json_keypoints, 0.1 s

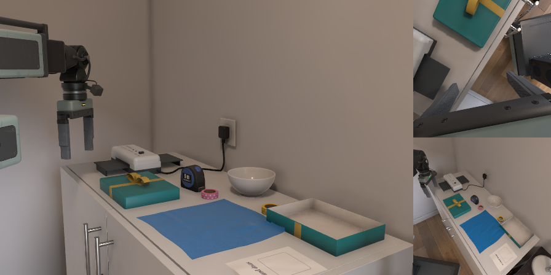R 36 589 102, 0 0 -100, 0 -100 0, 110. Camera 638 -398 330, -22 96 -17, 97 23 0
{"arm": {"points": [36.4, 588.9, 221.7, 36.4, 653.9, 101.6, 36.4, 523.9, 101.7]}}

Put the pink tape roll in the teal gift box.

{"arm": {"points": [36.3, 589.0, 219.5, 36.3, 653.9, 99.5, 36.3, 523.9, 99.5]}}
